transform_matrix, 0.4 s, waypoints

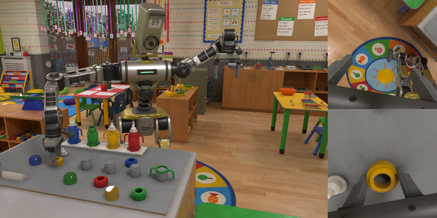R 440 -473 25, 0 0 -100, 99 -16 0, 54. L 337 386 370, 0 0 -100, 0 -100 0, 110. Base. Camera 1593 -222 571, -94 20 -27, 21 98 0
right matrix: 0.155 0.988 -0.001 0.440 0.988 -0.155 -0.004 -0.473 -0.004 -0.001 -1.000 0.025; gripper: 0.054
left matrix: 1.000 0.000 0.000 0.337 0.000 -1.000 0.000 0.386 0.000 0.000 -1.000 0.370; gripper: 0.110
base: 0.000 0.000 0.000

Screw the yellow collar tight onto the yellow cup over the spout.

right matrix: 0.062 0.998 -0.001 0.436 0.998 -0.062 -0.004 -0.463 -0.004 -0.001 -1.000 0.046; gripper: 0.047
